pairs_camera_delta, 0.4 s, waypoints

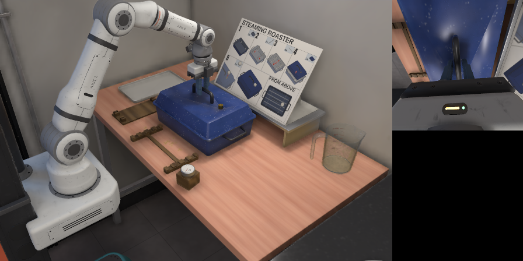R 25 -155 1527, 1 82 58, 78 -37 51, 22. Base. Camera 1781, -2 -82 -57

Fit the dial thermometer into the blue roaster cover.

position x=+1 y=-1 z=-2 grip=+9
